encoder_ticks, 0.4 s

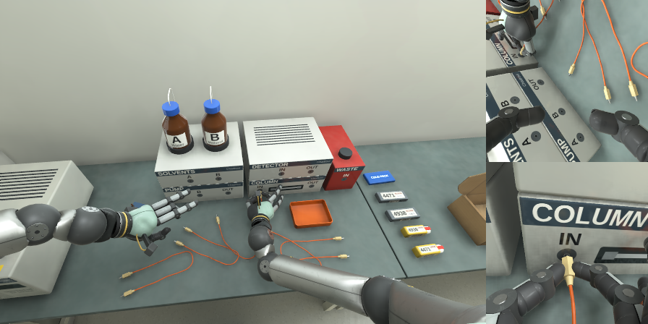R joints 20 17 -73 73 55 -35 115, 617 -120 46, 91 -14 -39, -6 -98 21, 3, tips 0 -10 143, 23 81 144, 0 11 146, -23 81 144. L joints 70 70 -104 122 -22 -9 65, 458 161 182, 34 -59 -73, -36 63 -68, 39, tips 0 30 129, 23 -100 131, 0 -28 131, -23 -101 131. Torso joints 854. Base. Camera 129 -6 799, 66 -6 -75, -10 -100 0
2274,2239,1223,2878,2679,1645,3358,3,0,-10,143,23,81,144,0,11,146,-23,81,144,2841,2846,860,3439,1800,1948,2790,39,0,30,129,23,-100,131,0,-28,131,-23,-101,131,854,0,0,2048

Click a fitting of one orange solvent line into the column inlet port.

2290,2228,1238,2851,2649,1652,3373,0,0,25,119,23,81,144,0,-38,104,-23,81,144,2841,2844,860,3436,1799,1950,2791,39,0,29,129,23,-103,129,0,-28,131,-23,-104,128,854,0,0,2048
